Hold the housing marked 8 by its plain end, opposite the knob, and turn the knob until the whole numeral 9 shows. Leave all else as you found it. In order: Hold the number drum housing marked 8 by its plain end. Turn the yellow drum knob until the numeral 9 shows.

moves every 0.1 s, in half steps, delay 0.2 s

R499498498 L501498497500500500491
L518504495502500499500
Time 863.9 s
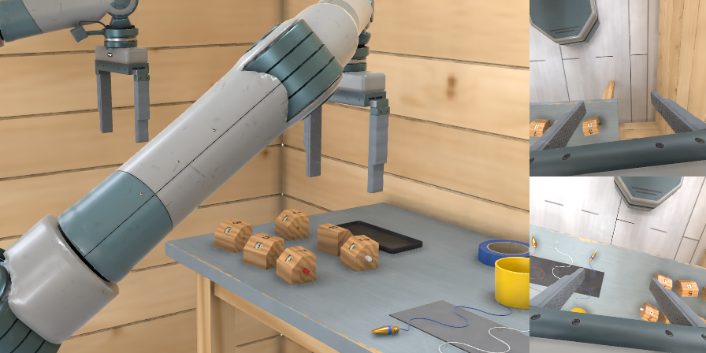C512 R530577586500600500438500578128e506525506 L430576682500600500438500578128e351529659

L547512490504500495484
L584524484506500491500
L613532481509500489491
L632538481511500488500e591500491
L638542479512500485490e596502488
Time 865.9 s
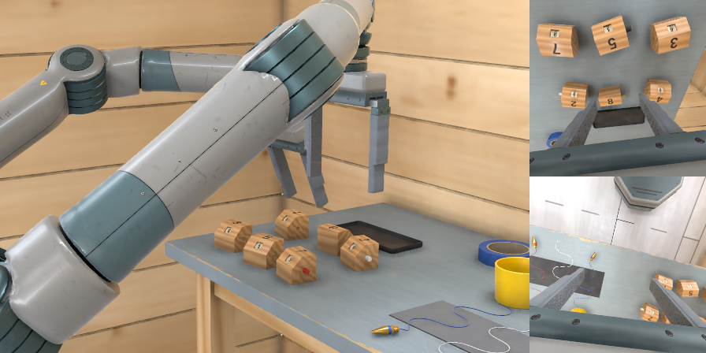C512 R531577586500600500438500578128e506525506 L525608670531592525438500578082e420545641

L519520506
hold
hold
hold
hold
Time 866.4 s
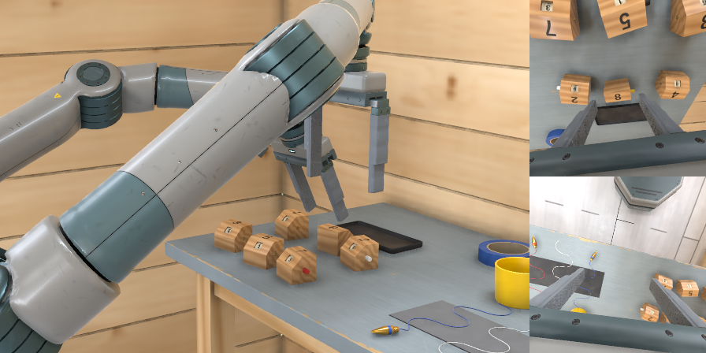C512 R531577586500600500438500578128e506525506 L531612671534590527438500578082e423549640

hold
hold
L494496499
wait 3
L500500500
L506518505500502500500
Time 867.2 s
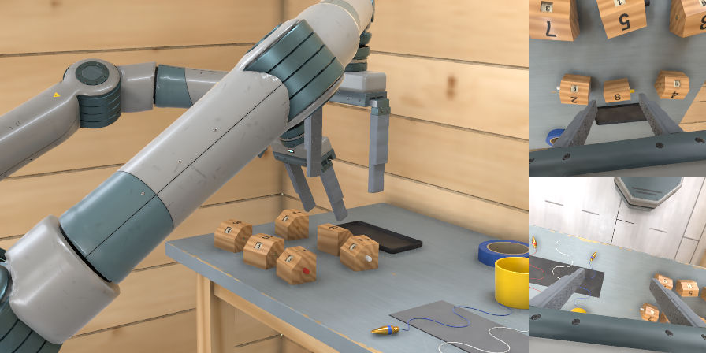C512 R531577586500600500438500578128e506525506 L531612671534590527438500578082e423548641

L514538510
L519554514
L520558515
L517548515
L512536511
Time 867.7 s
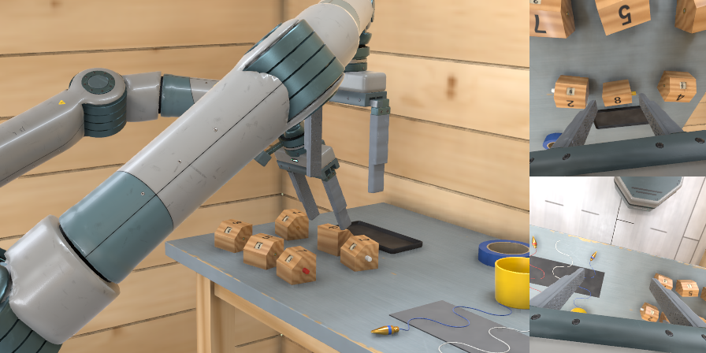C512 R531577586500600500438500578128e506525506 L534620673534590527438500579082e426554641

L506520505
hold
hold
L497500499502500499460
L497500499502500499460
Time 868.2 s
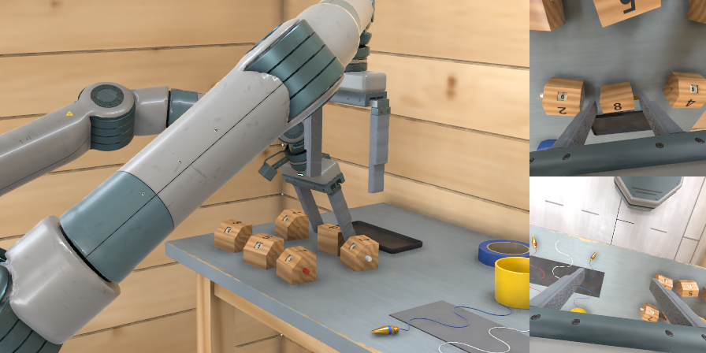C512 R531577586500600500438500578128e506525506 L536624675534590527438500579082e428559640

L497498499500500500460
L497498499500500500490
L499498498500500500490
L499496498500500500490
L497494499500502500500
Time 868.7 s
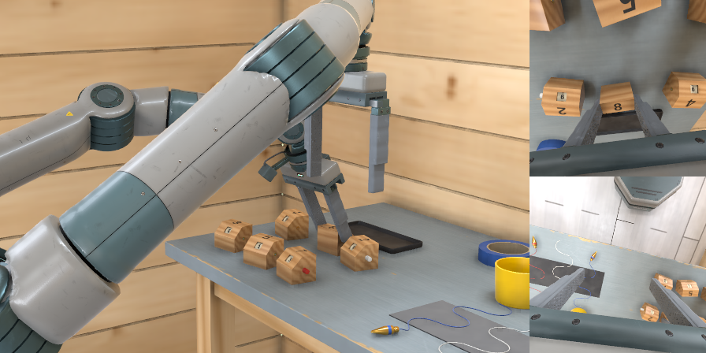C512 R531577586500600500438500578128e506525506 L536625675535590527438500579059e428559640

L494490499500506500500
L488484501500512500500e490494507
L479484502500522500500
L471486503500532500500
L465490505500538500500
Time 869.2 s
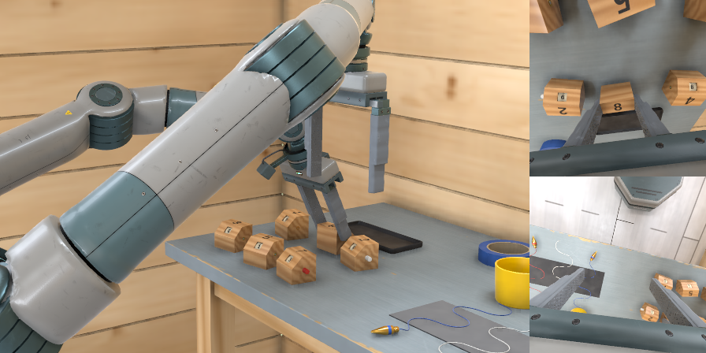C512 R531577586500600500438500578128e506525506 L535623675536590525443500582059e426557642

L462494504499540498500
L462500504500540500500
L466504504500536500500
L475508502500528500500
L484510498
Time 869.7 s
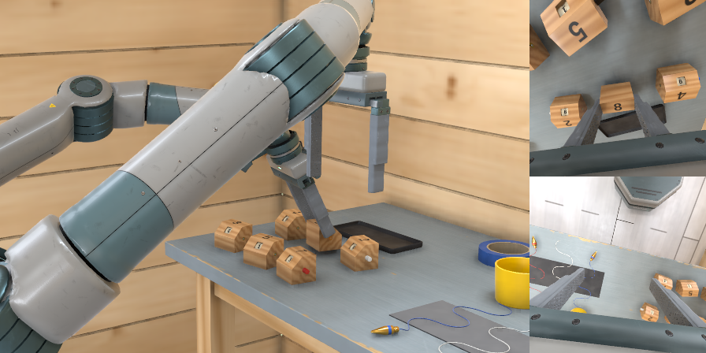C512 R531577586500600500438500578128e506525506 L528623676541590515467499594059e416557652

L492508498500508500500
hold
hold
hold
L498498497500500500521
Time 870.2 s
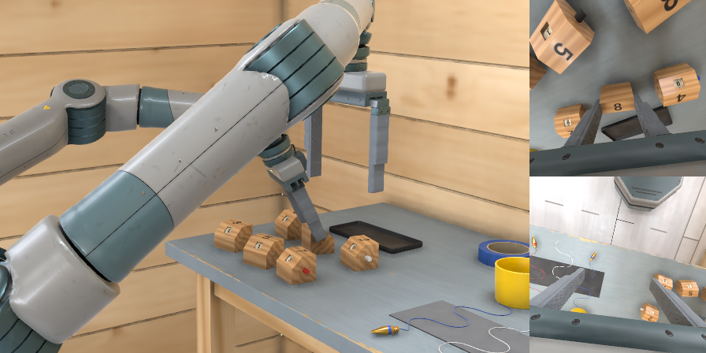C512 R531577586500600500438500578128e506525506 L526625676542590511474500597059e413558654

hold
hold
L497498499
R497500502501502502492
R496508522502514506500 L497496499
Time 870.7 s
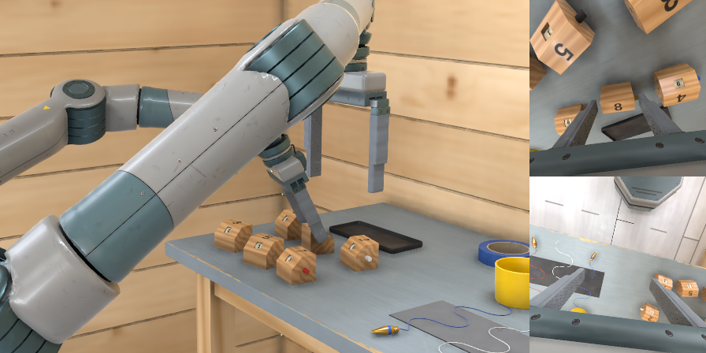C512 R531577586500600500438500578128e506525506 L526625676542590511474500597080e413558654

R494518548505530514491 L496492498
R492530581509550523500 L491472497e497486495
R489540609511566531492 L482450495e488474496
R488546629512576535500 L475430495498502497500e475466502
R487548637513582537492 L469424494494506495487e466472511
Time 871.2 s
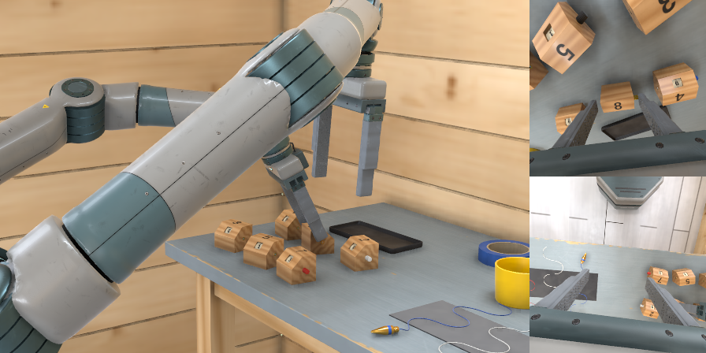C512 R530581597489599505458491590103e506530516 L525622676542590511474500597080e412556654

R488550643514584539500 L467428498485512488500
R491550644514586539492 L464434500476518482488
R492550645515586540500 L458436509468526474500
R494550644517586539491 L447438519461530468487
R494550644517586539500 L437440528459534465500
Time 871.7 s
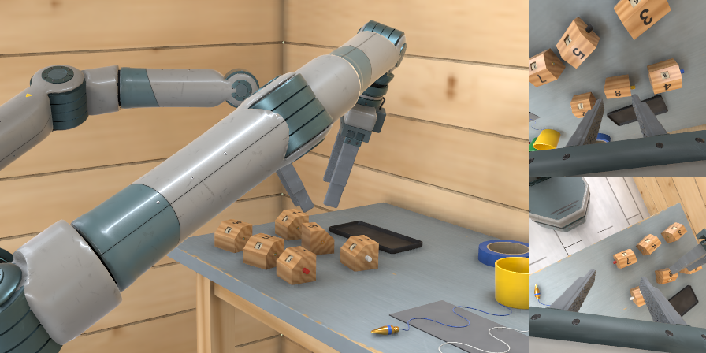C512 R528593629470591527525480595078e504546537 L518606676552585494486515598043e401554660

R498548644516586538492 L432444534456534464488
R500550643514586539500 L431448537456534464500
R502552641514586539500 L429452541455534463500
R503556629516582538500 L430454540458534463500
R504556613515576533500 L432456539459532465500
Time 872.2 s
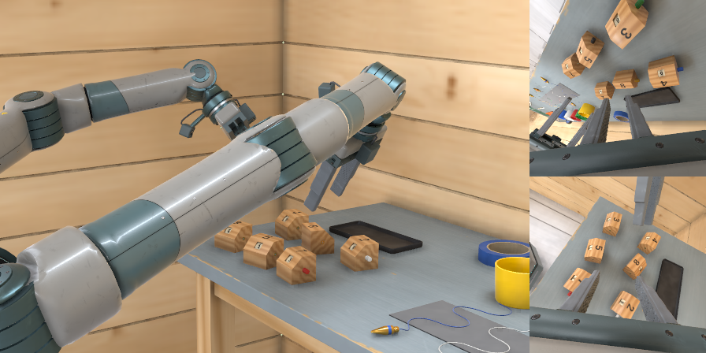C512 R527603659471579554579488561070e500562551 L504596684565563458516543589030e387568671

R505554582514564527500 L443462529465528470500e555558489
R505550550510550522500e519512485 L454472521473522477500e572542475
R505534521 L471486510484514487500
R501516504504516507500 L486496500491508494500
hold
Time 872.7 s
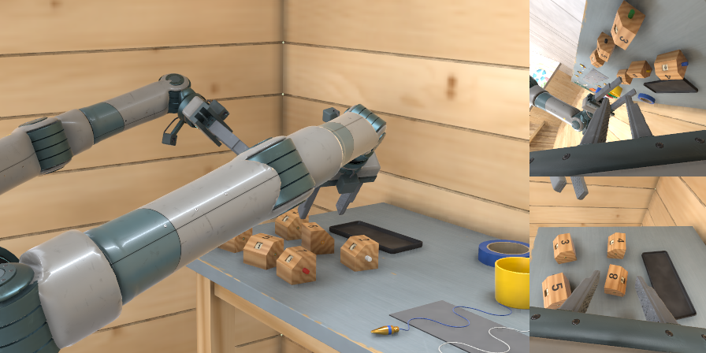C512 R528614673481571567596500527070e502566551 L494590691566540437538555574030e393579671

L497498492
hold
hold
hold
hold
R497496492 L498498489
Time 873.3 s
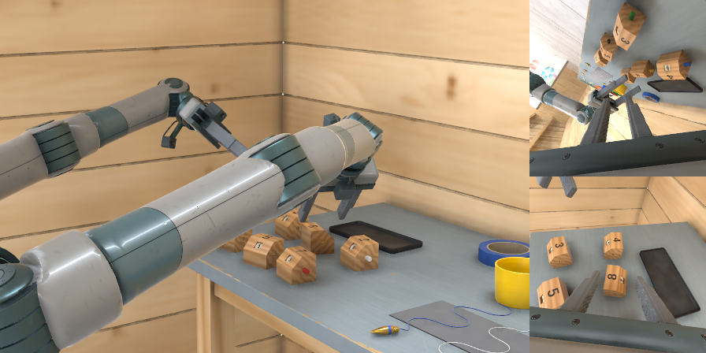C512 R528614673482571568597500525070e503565550 L494590690565540435539556573030e395579670

R496496491 L498498487
hold
hold
hold
R499498496
hold
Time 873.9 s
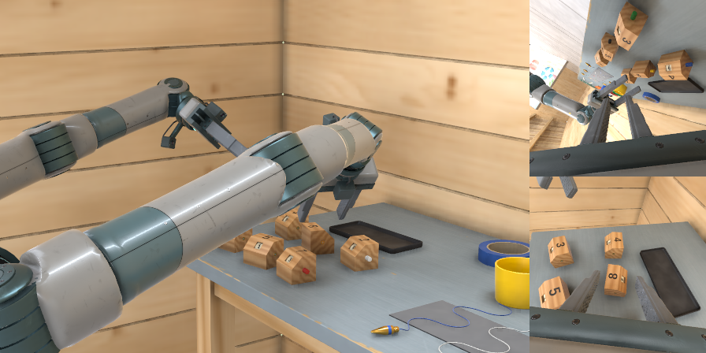C512 R528614672482571568597500525070e504565548 L494590689565540435539556573030e393580671

R499502496
R498522497
R499546496
R498564497
R501570497502498499500 L499498496
R498560497
R499546496
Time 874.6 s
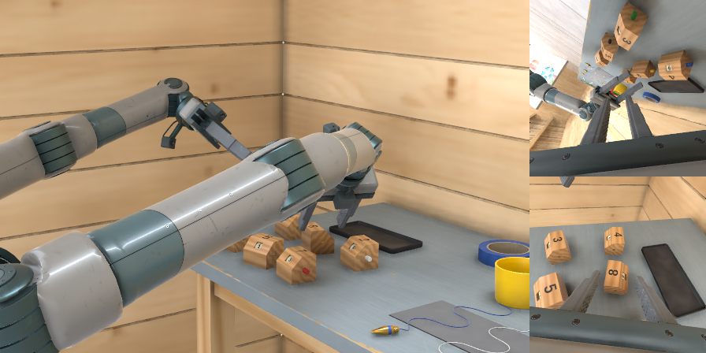C512 R528621672482571568597500525070e505569548 L494590690565540435539556573030e393580671

R499526496500500500500
R498512497500500500460
R498504497500500500460
R498500497500500500460
R498498497500500500490
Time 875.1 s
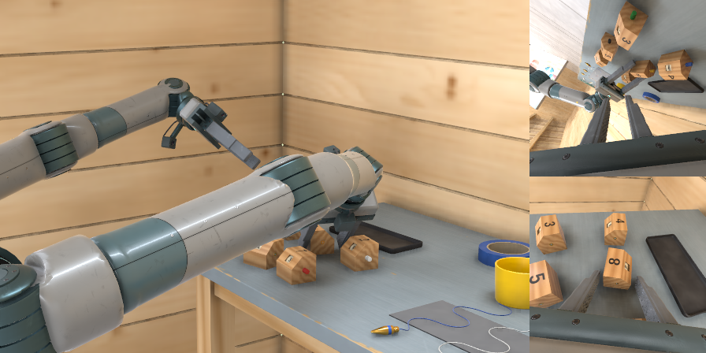C512 R528629673482571568597500526055e506573548 L494590690565540435539556573030e394580671

R498498497500500500490 L498498494
R498496497500500500490 L500500490495498503500
R498492497 L503500486490496507500
R498470497 L506504481485494510500
R498444497 L509504477481494511500
R497424495506494498500 L511506471476492514500
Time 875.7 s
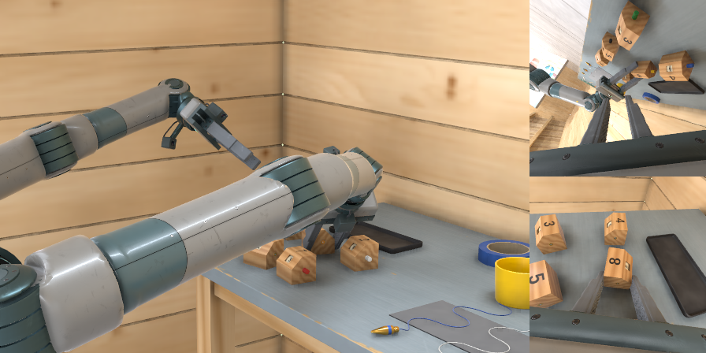C512 R528629673481571568597500526049e506572548 L495590689565539435536560572030e393581671

R494420495513486498500 L513506469471490517500e512532499
R486416493524472496500 L516506467469490519500e515536497
R474412491534460496500 L520508469467490520500e519536492
R453418481540450495500 L519506470471490517500
R438424472543446495500 L516504474474492515500
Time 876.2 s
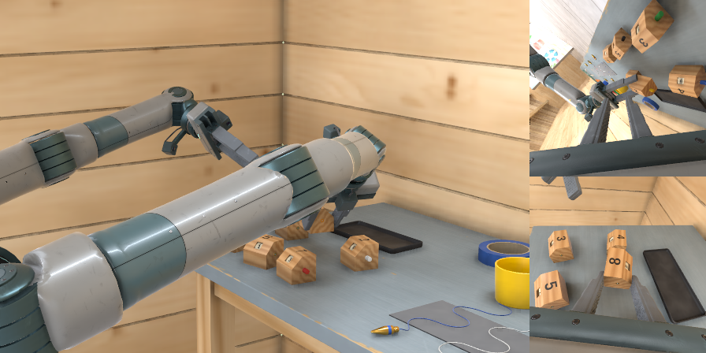C512 R526613672474564572592495538049e507569546 L498592683565533432524576560030e393586672

R431438470540452495500 L513500477480492513500
R439454471534460496500e524524474 L509500482483494511500
R459474479521474498500 L505500487488496508500
R477486487
hold
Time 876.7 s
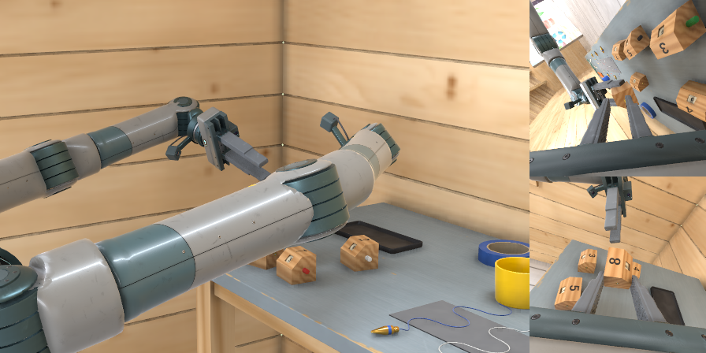C512 R516602668454548575578480560049e514572538 L501593680566530431513586549030e393590672

hold
hold
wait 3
L499496498
hold
hold
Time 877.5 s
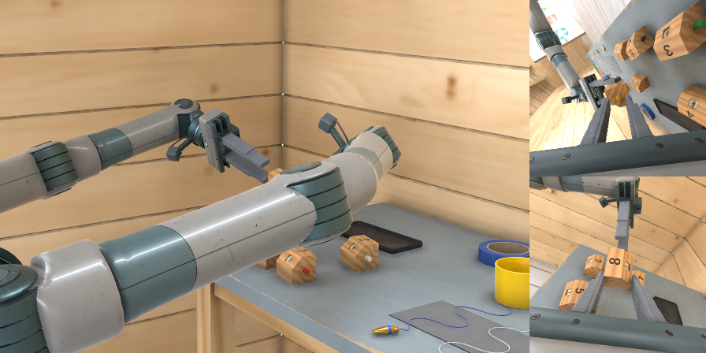C512 R514601667451546574575479562049e514572538 L501593680566529430512587548030e393590672

hold
L509504484
L520510472
L525512466
L524510467
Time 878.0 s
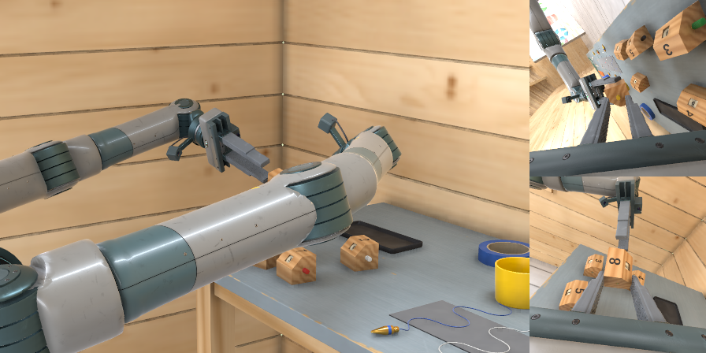C512 R514601667451546574575479562049e514572538 L503594679566529430512587548030e394590671

L514506478
hold
hold
L499498496501498497470
hold
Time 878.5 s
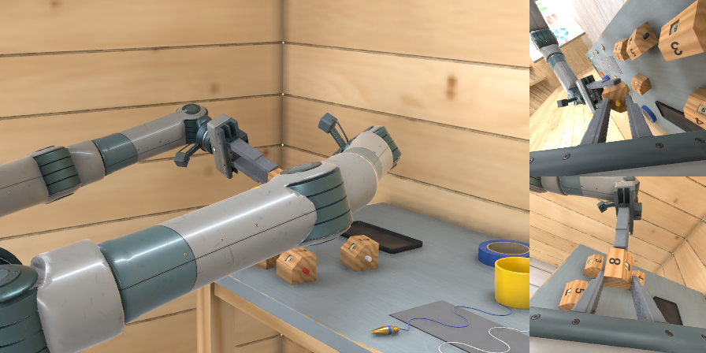C512 R514601667451546574575479562049e514572538 L506596675566529430512587548030e394592671

hold
L498498497500500500500
hold
L499496496503502498500
L499496496509504492500
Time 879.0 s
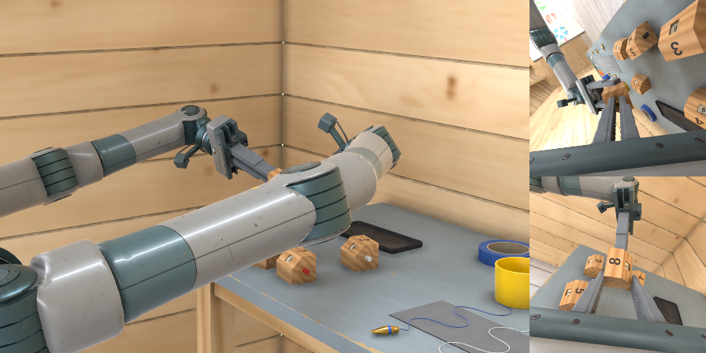C512 R514601667451546574575479563049e514572538 L506596675566528431513587548008e394593672

L499496496529512471500
L499498496549522447500
L498498497570530426500
L498498497585536411500
L498498497592540404500
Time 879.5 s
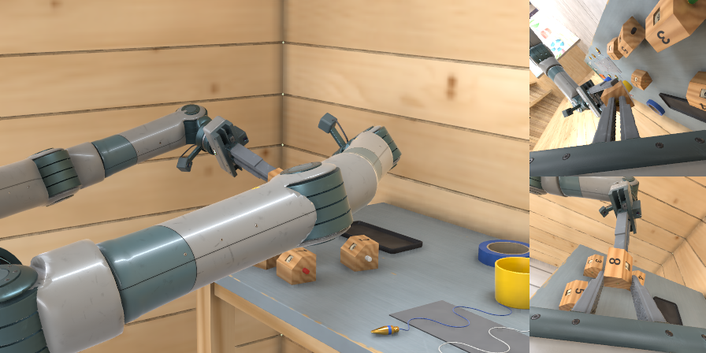C512 R514601667451546574575479562049e514572538 L506596675566529431537568563008e395594671

L498496497594540400500e517512493
L499498496594542400500
L499496496592540401500
L499496496589538406500e514506493
L498498494578534418500
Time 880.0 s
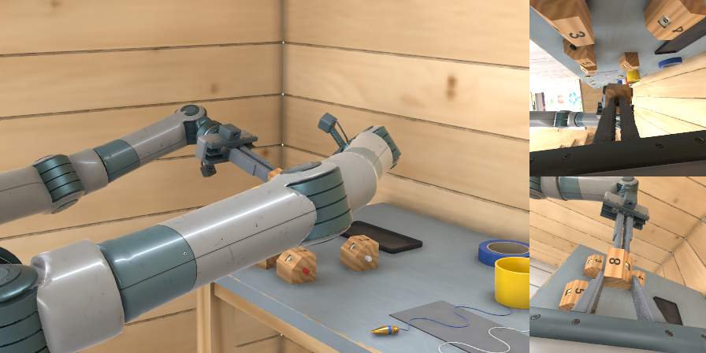C512 R514601668451546574575479562049e514572538 L506596675566529431575481564008e396597670

L498498497553524442500
L498498497529514468500
hold
hold
hold
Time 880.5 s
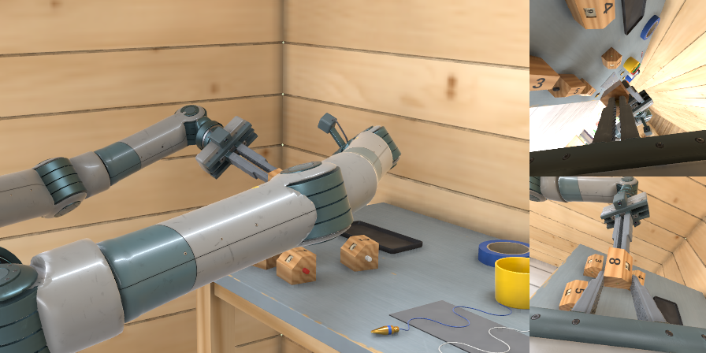C512 R514602668452546574575479562049e514572538 L506596675566528431566434537008e397598670

hold
L497496495500500500532
hold
hold
hold
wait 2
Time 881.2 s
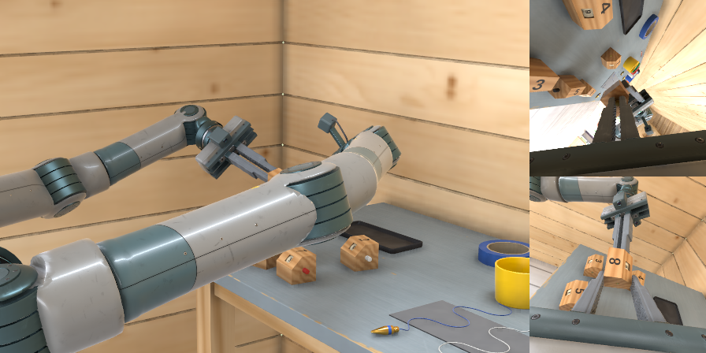C512 R514601668451546574575479562049e514572538 L506596675567528431566434537008e396599670

hold
hold
hold
hold
R507500493500502500500 L486492507
R521502488498504501500 L468484524
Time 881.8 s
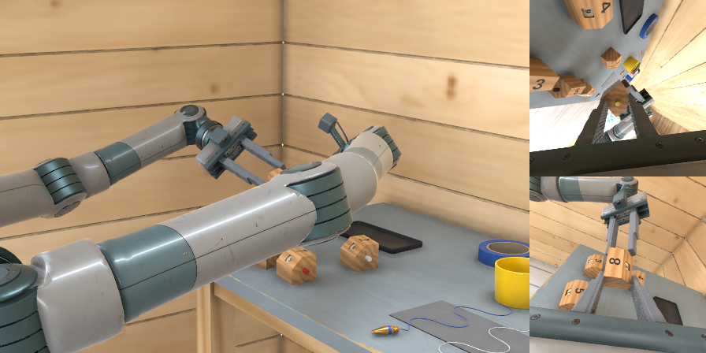C512 R514601667451546574575479562049e514572538 L506596675566528431566434536040e397598670

R536508492491512501500 L442478539
R547516505482524502500 L419474541
R550532520472536505500 L410474532
R552550530463548506500 L416476523e441498523
R545564527460552505500 L440484512
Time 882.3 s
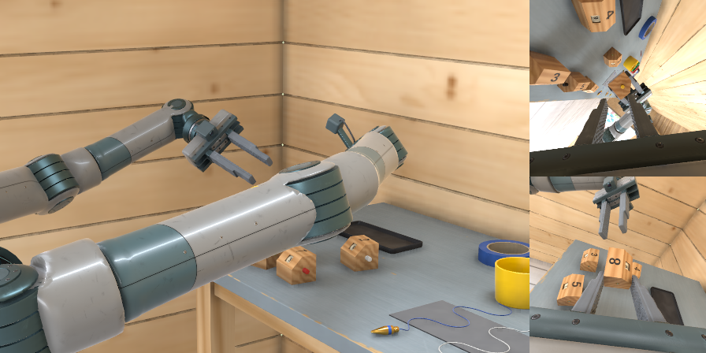C512 R522605669460553575584487553049e512571540 L493592682567528431566434537040e389597673

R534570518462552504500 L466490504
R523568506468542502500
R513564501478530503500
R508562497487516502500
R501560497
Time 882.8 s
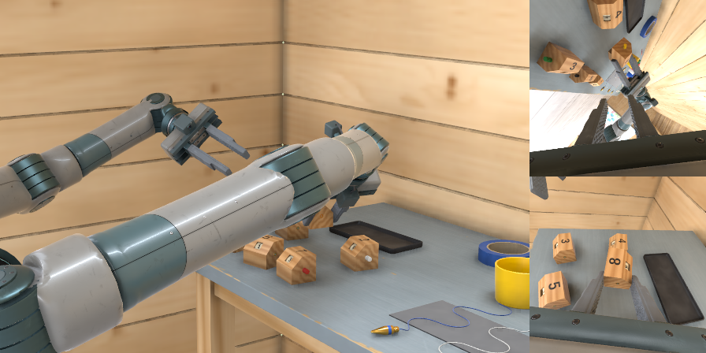C512 R528619672480569569596499528049e506568547 L487590684566528431566434536040e382597675

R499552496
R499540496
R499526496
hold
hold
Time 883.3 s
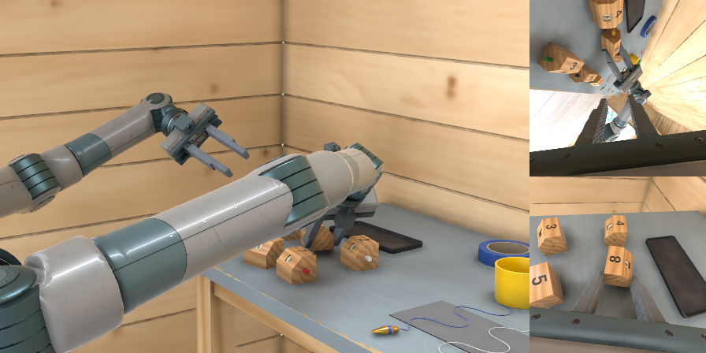C512 R528629673481571568596500526049e506573548 L487590684566528431566434537040e382597675

hold
R498498497500502500521
hold
hold
hold
hold
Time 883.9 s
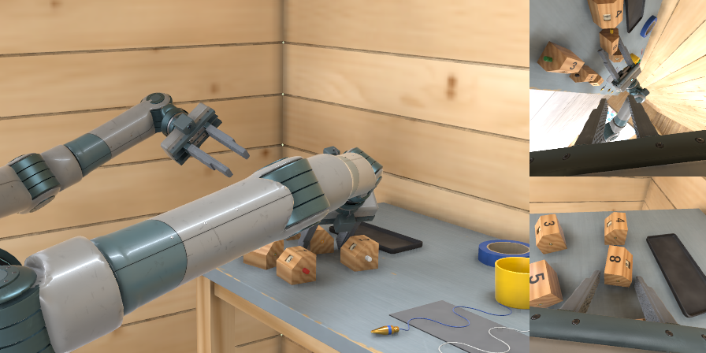C512 R528629673482571568597500526070e506573548 L487590684566528431566434537040e383597675

hold
R498492494
R498470494
R500442493
R502410484
R505390475e492444491
R507386464e497438481
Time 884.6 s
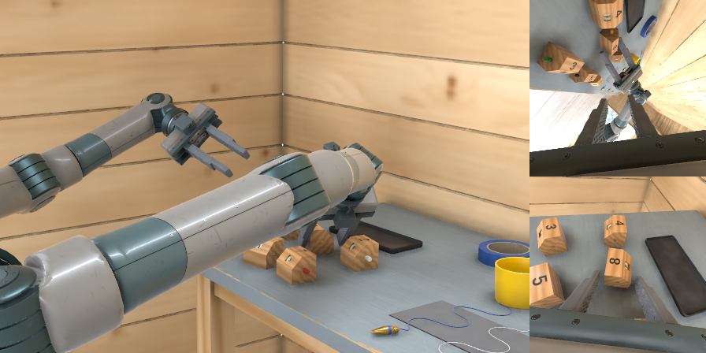C512 R528624672482571568597500526070e506569547 L487590684566528431566434536040e382597675

R507396457e501440473
R508416458
R508436466
R503460476
hold
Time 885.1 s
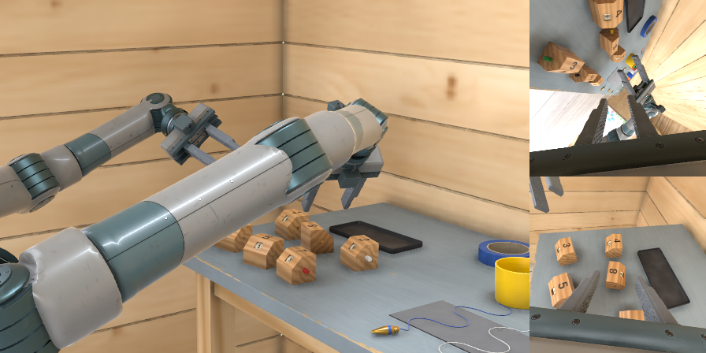C512 R530603665482571568597500526070e507556541 L487590684566528431566434536040e382597675

hold
hold
hold
hold
hold
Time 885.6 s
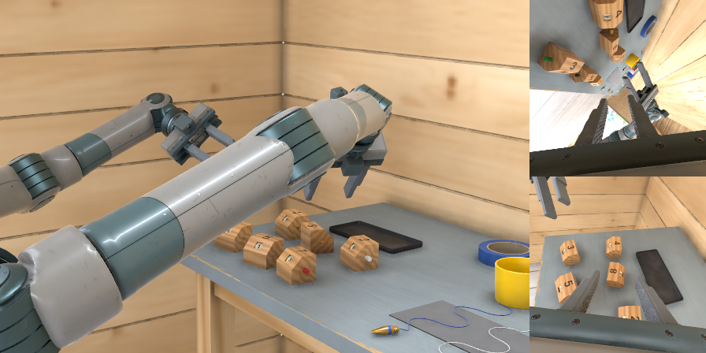C512 R531601664482571568597500526070e507555540 L487590684566528431566434537040e382597675

hold
hold
hold
hold
hold
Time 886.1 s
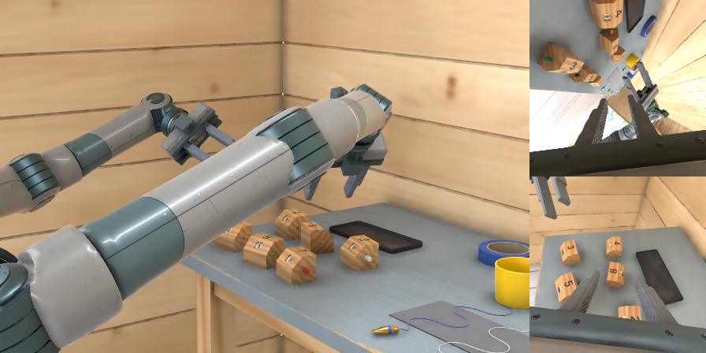C512 R530601664482571568597500526070e507555540 L487590684566528431566434536040e382597675

hold
hold
hold
hold
hold
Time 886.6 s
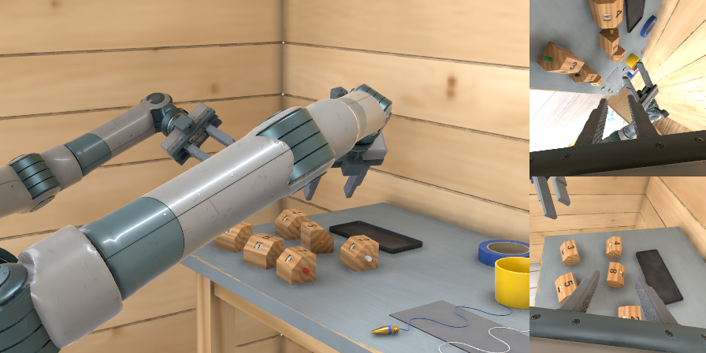C512 R530601664482571568597500526070e507555540 L487590684566528431566434536040e382597675

hold
hold
hold
hold
hold
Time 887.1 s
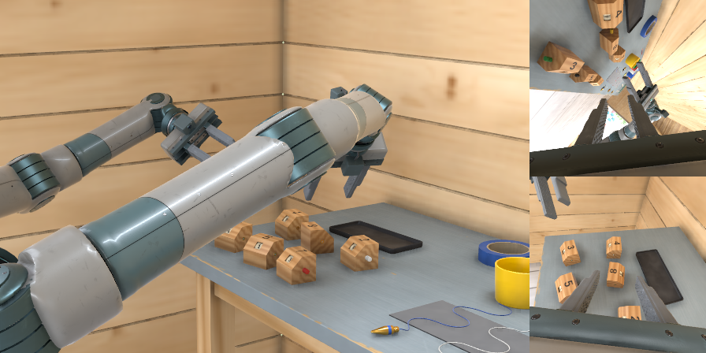C512 R530601664482571568597500526070e507555540 L487590684566528431566434536040e382597675

done
